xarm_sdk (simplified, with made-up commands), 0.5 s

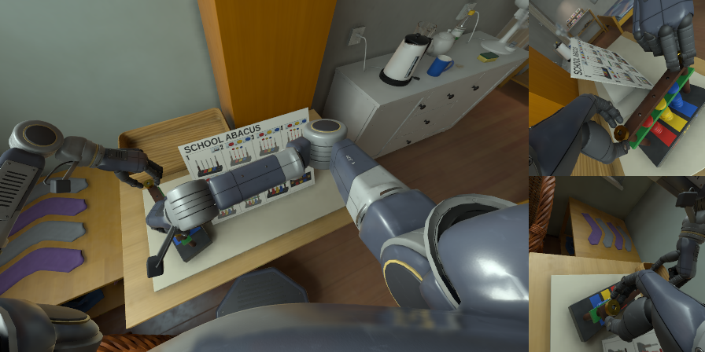R 296 179 190, 1 -1 -100, 47 88 -1, 29, tips 15 25 124, 24 69 125, 6 68 125, -10 41 57, -21 40 52. L 460 270 191, 0 1 -100, -15 99 1, 29, tips 17 -24 125, 24 -69 125, 6 -69 125, -10 -41 57, -22 -41 52. Base. Head -11 57. Camera 102 -12 690, 53 -11 -84, -20 -98 0
right.set_servo_cartesian([295.5, 179.3, 189.8, -179.7, 0.6, 151.8])
right.set_gripper_position(256)
right.move_thumb(15.2, 24.6, 124.1)
right.move_index(24.4, 68.9, 124.6)
right.move_middle(5.9, 68.1, 124.9)
right.move_ring(-9.7, 40.8, 56.9)
right.move_little(-21.4, 40.3, 51.9)
left.set_servo_cartesian([460.5, 269.6, 190.8, 179.7, 0.1, -171.3])
left.set_gripper_position(260)
left.move_thumb(16.6, -24.3, 124.8)
left.move_index(23.5, -68.6, 125.4)
left.move_middle(6.0, -68.7, 125.0)
left.move_ring(-10.1, -41.1, 57.3)
left.move_little(-21.8, -40.6, 52.0)
base.move(0.0, 0.0, 0.0)
head.move(-11.4, 57.4)

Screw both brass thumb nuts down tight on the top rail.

right.set_servo_cartesian([295.1, 180.0, 190.6, -179.8, 0.1, 199.4])
right.set_gripper_position(292)
right.move_thumb(15.3, 23.1, 124.0)
right.move_index(23.5, 71.1, 124.6)
right.move_middle(5.9, 70.9, 124.9)
right.move_ring(-9.7, 41.1, 62.2)
right.move_little(-21.4, 39.3, 56.9)
left.set_servo_cartesian([459.2, 269.5, 190.0, 179.6, 0.0, -124.9])
left.set_gripper_position(298)
left.move_thumb(16.2, -22.3, 124.3)
left.move_index(23.7, -70.6, 125.3)
left.move_middle(6.0, -70.7, 125.0)
left.move_ring(-9.9, -40.3, 63.9)
left.move_little(-21.2, -39.2, 58.3)
base.move(-0.1, 0.2, 0.0)
head.move(-11.6, 57.4)
